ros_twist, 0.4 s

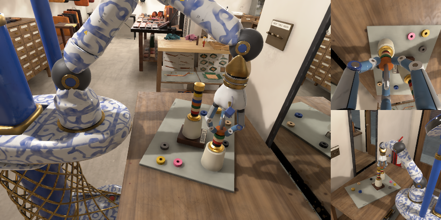R 531 -113 1031, -1 1 -100, -64 77 1, 28, tips 0 -22 147, 19 11 146, -19 11 146. Base. Camera 323 -561 1382, 6 84 -54, 100 -3 6

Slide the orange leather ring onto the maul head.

twist: {linear: {x: 0.000, y: 0.000, z: -0.010}, angular: {x: 0.00, y: 0.00, z: 0.00}}
gripper: {position: 0.013}
thumb: {thumb_x: 0.000, thumb_y: -0.015, thumb_z: 0.006}
index: {index_x: 0.019, index_y: 0.012, index_z: 0.010}
middle: {middle_x: -0.019, middle_y: 0.010, middle_z: 0.010}
cmd_vel: {linear: {x: 0.000, y: 0.000}, angular: {z: 0.000}}
